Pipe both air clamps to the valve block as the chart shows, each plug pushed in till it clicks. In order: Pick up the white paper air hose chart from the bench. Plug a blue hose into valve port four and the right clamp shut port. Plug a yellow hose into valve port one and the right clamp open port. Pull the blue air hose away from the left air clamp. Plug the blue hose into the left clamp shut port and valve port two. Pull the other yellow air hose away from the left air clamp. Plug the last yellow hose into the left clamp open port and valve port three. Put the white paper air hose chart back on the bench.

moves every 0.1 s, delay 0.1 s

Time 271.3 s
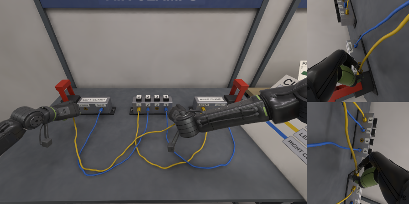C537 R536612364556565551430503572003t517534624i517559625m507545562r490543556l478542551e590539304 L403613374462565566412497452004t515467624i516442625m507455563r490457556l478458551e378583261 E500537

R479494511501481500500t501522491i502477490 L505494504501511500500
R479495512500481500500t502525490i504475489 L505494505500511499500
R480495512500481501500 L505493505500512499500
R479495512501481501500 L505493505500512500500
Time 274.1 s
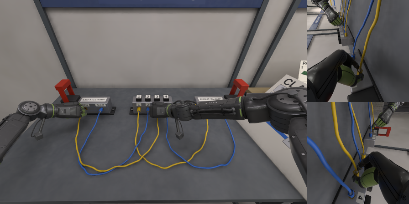C537 R506620383499564577400500499003t516534624i517559626m507545562r490543556l478542551e584550308 L408619383500565576400500500003t516467624i516441625m507455563r490457556l478458551e388589275 E500537

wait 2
L501499499
hold
R501498498
Lt500485495
hold
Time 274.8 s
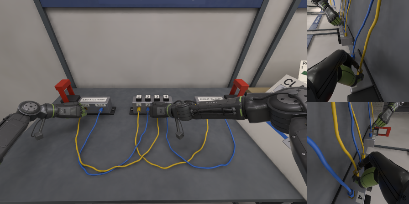C537 R506620383499564577400500499003t516534624i517559626m507545562r490543556l478542551e584549308 L408620383500565576400500500003t516467624i516441625m507455563r490457556l478458551e388589275 E500537

R501499499
hold
hold
R501499501 L501498501501501500500
R501499503 L500498503
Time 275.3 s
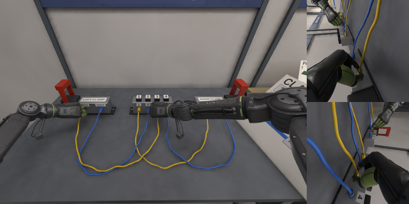C537 R507620383499564577400500499003t516534624i517559626m507545562r490543556l478542551e584549308 L408620383500565576400500500003t516467624i516441625m507455563r490457556l478458551e388589275 E500537

R501499503 L500498503
R501499502 L501499502
R501499502 L502499501500501501500
R501499501501500500500 L501498501501501501500
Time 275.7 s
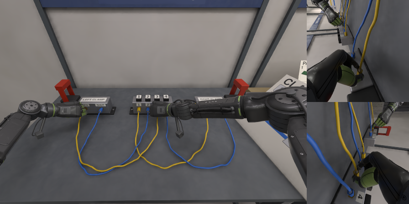C537 R507620385499564577400500499003t516534624i517559626m507545562r490543556l478542551e583549308 L408620385501564577400500501003t516467624i516441625m507455563r490457556l478458551e390589276 E500537

R500500501504500500500 L501498501504500500500
R501500501507500500500t503515495i501486495 L501499501507500500500
R503501502 L501499502506500500500
R503499503 L501498502
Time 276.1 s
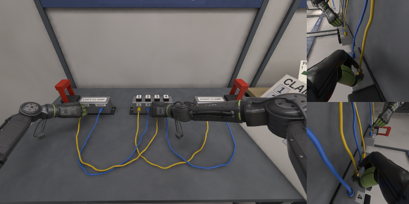C537 R506620386499559580400500499003t517534624i516559626m507545562r490543556l478542551e584554308 L408620386501559581400500502003t516467624i516441625m507455563r490457556l478458551e390590276 E500537

R503499504t502518494i502483494 L500498503t499482494i503518494
R503499505t502521492i503480492 L500498505t500478492i504521492
R504499507t502524490i505477490 L500498506t500476491i504524490
R504499508t502527489i505474488 L500498507t500473488i503527487
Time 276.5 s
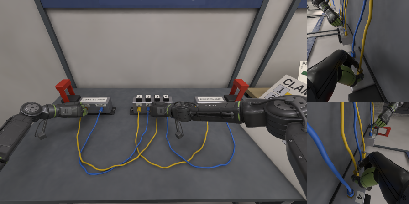C537 R506620387499559580400500498003t518535624i516559625m507545562r490543556l478542551e584555309 L408620387501558581400500502003t517466624i519441626m507455563r490457556l478458551e391591277 E500537

Rt501529487i506471486 Lt501470487i501529485
Rt501530486i506470485 Lt502469486i502531484
R505499504 Lt503470486
hold
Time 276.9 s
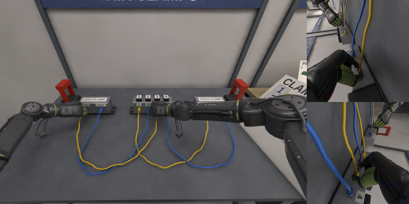C537 R506620388498559581400500498002t519535624i516559625m507545562r490543556l478542551e584555309 L408620388501558581400500502002t516466624i517442626m507455563r490457556l478458551e392591279 E500537

Rt502533484i507467482 Lt504467484i506533482
R504499505t501535482i507465480 L502498503t504465482i506536480
R504499506t502535482i508464480 L502498504t504464481i507536479
R505499508 L501498506
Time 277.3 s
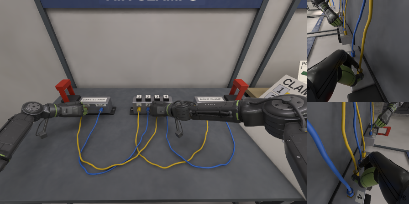C537 R506620388498559580400500498002t519535624i516559625m507545562r490543556l478542551e583555309 L408620388502559581400500502002t517465624i516442626m507455563r490457556l478458551e392591279 E500537

R506499510 L501498507
R507499512 L501498508
R507499514 L501498510
R508499516t500535482 L501499511
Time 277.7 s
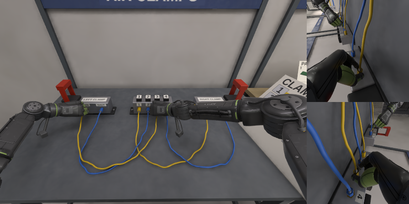C537 R506620390498560580400500497001t520536624i516559625m507545562r490543556l478542551e583555311 L408620390502559581400500502001t518465624i516442625m507455563r490457556l478458551e393591281 E500537

R509499518 L500499513
R509499519 L500499514
R509499520 L500499514
L500500513
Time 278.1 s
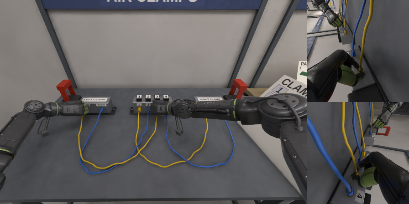C537 R506620392497560580400500497001t522536624i516559625m507545562r490543556l478542551e581555312 L408620391502559581400500503001t521465624i516442625m507455563r490457556l478458551e394590284 E500537

hold
hold
R505500509t499527488i506472486 L500499507t498473488i505529486e497497499
R503500503t499510497i502490497 L501499502t499491497i502510497
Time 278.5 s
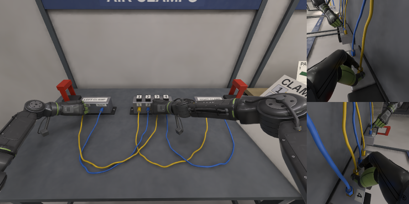C537 R507620393497560580400500497001t522536624i516559625m507545562r490543556l478542551e580555312 L408620392502559581400500503001t522464623i516442625m507455563r490457556l478458551e395590285 E500537

R502500503t500499500i500501500 L501499502t500501500i500499500
Rt500497500i500503500 L501499502t500503500i499497500
R503499503t500496500i499505500 L501500497501499500500t500504500i499495500
R504499503t496492500i499510500m500499505r500498504l501498504 L502500491502499500500t496506500i499492499m500501505r500502503l501502502
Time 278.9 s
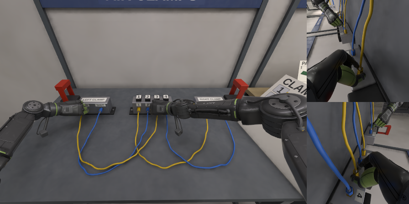C537 R506620390498559580400500498005t522533624i516560625m507545562r490543556l478542551e582554310 L408619390501558581400500502006t522468624i516439626m507455563r490457556l478458551e392589280 E500537

Rt495492500i499511500m500499504l500499503 L501499487503499500500t493506501i499495500m500501504r500503504l500501503
Rt495495500i499511501m500499507r500498507l501498506 L500499487504499500500t494503501m499501508r500500505l500502506
Rt497499500i499510501m500500504r500500504l500499503 L500500488504499500500r500501503l500501504
Rt497499501i499505502m499500507r500499506l501499505 L501500489503499500500t499499500m499499504r500500502
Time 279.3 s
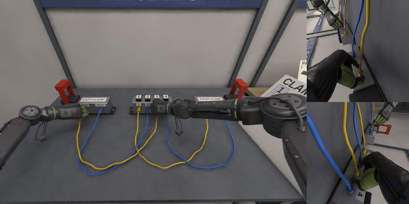C537 R507620390499559580400500499015t518526624i516568624m507543569r490541562l478539556e582554309 L408620385500554584400500500014t516474625i515433626m506457571r490459561l478460556e388592272 E500537

Rt498507499i500497500m499500504r500499503l501500502 L501499493m500500502r500500502l500500502
Rt499517496i501486497m500500499r500500499l501500500 Lm500500502r500499503
Rt500524492i502479493r500500497l501500497 Lm500500502r500500502
Rt500512496i502487496m500500497r500500497 Lr500500502l501500501
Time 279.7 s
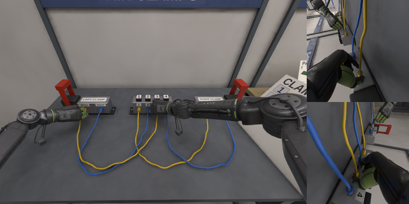C537 R507620391499559581400500499003t517535623i516562623m506543571r490540564l479539558e582554309 L408620383499553585400500499013t516473625i515433626m506457573r490459564l478461558e387593270 E500537

Rt499504499i501497500m500500497r500500497l501500498 Lm500500501
Rt498495502i499505502m500500497r500500497l500500498 Lr500501501l501500501
Rt498494502i499506502m500500497l500501498 L501498498r500501501
Rm500500501r500501500l500501500
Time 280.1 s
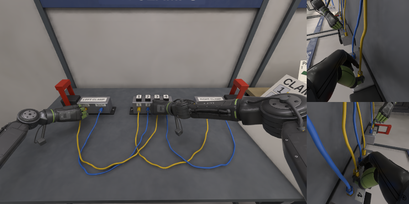C537 R507620390499559581400500499005t517533623i516563624m506543567r490540560l479539555e582554309 L408620383499553585400500499013t516473625i515433626m506457574r490459565l479461559e387593270 E500537

Rt498494501i499504501m500500503r500501502l500500502
hold
Rm500500503r500500503l500499503
hold
Lt500496499i501504499
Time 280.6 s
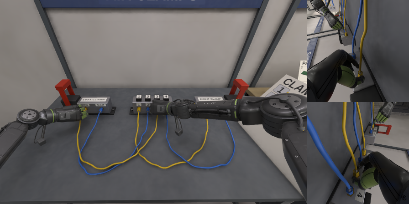C537 R507620390499559580400500499008t517531624i516564625m506543571r490541563l479539557e582554309 L408620383499553585400500499013t516473625i515433626m506457574r490460566l479461559e387593270 E500537

L501500500t500491498i501510498m500499499r500500498l500500499
Lt499495500i500505500m500499501r500500501l500501500
Li500502501r500500501
Lt500499501i500502501m500500501r500500501l500500501
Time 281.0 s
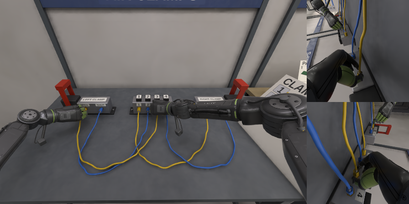C537 R507620390499559580400500499008t517530624i516564625m506543571r490541564l478539558e582554309 L408620383499553585400500499004t515467624i516439625m506456574r490460566l479461559e387593270 E500537

Lt500497500i500505500
Lt500496500i500506500
Lt500495500i501506500
Lt500498500i500502500
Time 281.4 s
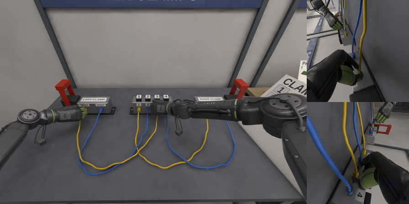C537 R507620390499559580400500499008t517530624i516564625m506543571r490541564l478539558e582554309 L408620383499553585400500499000t515465624i516443626m506456574r490460566l479461560e387593270 E500537

Lt500493498i501509497m500500499r500500499l500500499
L501499500t501486495i503516494m500500497r500500497l500500497
Lt502481493i504520492l501500497
Lm500500497r500500497
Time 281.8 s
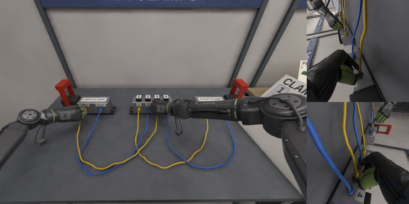C537 R507620390499559580400500499009t517530624i516564625m506543571r490541564l478539558e582554309 L408620383499553585400500499000t515463624i516445626m506456572r490460564l478461558e387593270 E500537

Lm500500497r500500497l501499497
Lm500500497r500500497
Lm500500497r500500497l500500498
Lm500500497r500500497l500500498
hold
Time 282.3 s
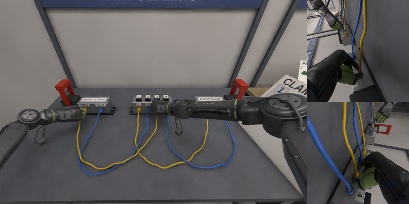C537 R507620390499559580400500499009t517530624i516564625m506543571r490541564l478539558e582554309 L408620383499553585400500499000t515463624i516445626m506456568r490460560l479460554e387593270 E500537

Lm500500497r500499498l500499498
hold
hold
L501499500m500499498r499499499l500499499
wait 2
L500497501t503476490i505525488r500499499
L500496502t503475489i505527487
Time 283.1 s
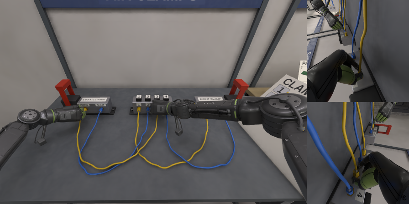C537 R507620390499559580400500499009t517530624i516564625m506543571r490541564l478539558e582554310 L408620383499553585400500499000t515463624i516445626m506455563r490459557l478458551e387593270 E500537

L500496504t502474489r500498499
L500496505
L500497507
L500497509
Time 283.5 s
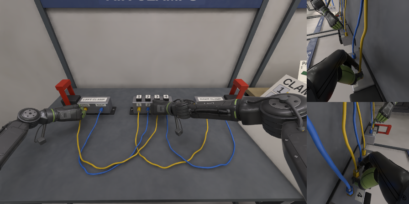C537 R507620391499559581400500499009t517529624i516564625m506543571r490541564l478539558e582554310 L408619384500553585400500500000t516463624i517445626m506455563r490457556l478458551e388593271 E500537

L500497510
L500497512
Rm500500501r500500501 L500497513
L500496511
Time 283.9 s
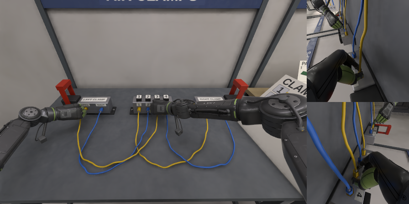C537 R507620391499559581400500499011t516528624i516565625m506543571r490541564l478539558e582554310 L408620386500554584400500500000t516463624i517445626m506455563r490457556l478458551e389592274 E500537

hold
hold
R501500501 L500497506
R501499500 L500498502t501483493i503517492m500500502r500501502l500500501
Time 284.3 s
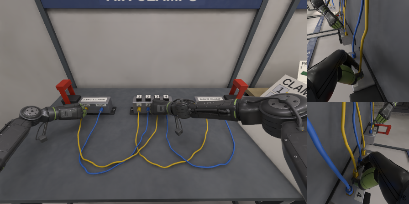C537 R507619391499559581400500499012t516528624i515566625m507543572r490541565l478539558e582554311 L408619386500554584400500500000t516463624i517446626m506455563r490457556l478458551e389592275 E500537

L501498502t500499498i500500498m500501503r500501503l501502505
R501499500 L501499502t498510500i496488499m500500508r500502508
Lt497512501i493486500m500502508r500502507l501502506
R501497500 L501496500t497512501i495486500m500501507l500501504
